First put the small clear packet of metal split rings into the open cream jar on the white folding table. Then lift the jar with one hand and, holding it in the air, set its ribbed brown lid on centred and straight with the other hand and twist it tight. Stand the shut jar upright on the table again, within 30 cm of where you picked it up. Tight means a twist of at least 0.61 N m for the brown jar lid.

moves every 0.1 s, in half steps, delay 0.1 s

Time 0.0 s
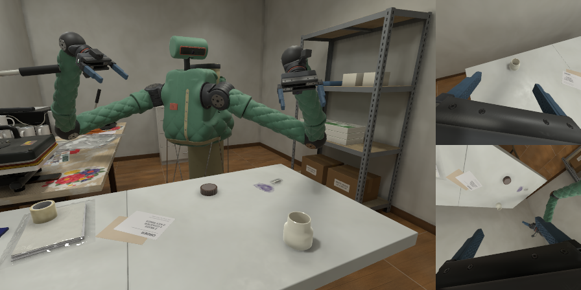C516 R403494465576560475539489591110e301553539 L565518426496572430402509515110e623569532

R499498503 L499496503
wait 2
Re504500501 L499498504e499496504
R499498504 Le498494507
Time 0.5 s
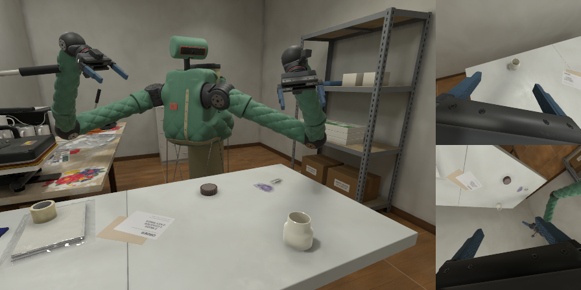C516 R403494465576560475539489591110e301553539 L565518426496572430402509515110e623569532

Re502498506 Le499492509
Re502498506 Le499492509
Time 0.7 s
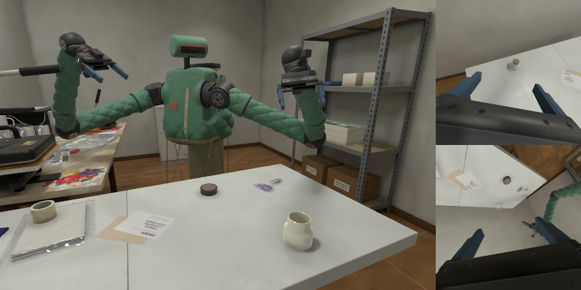C516 R404494465576560475539489591110e301552540 L565518426496572430402509515110e622568534

Re504496505 Le498488511
Re503496508 Le496488514
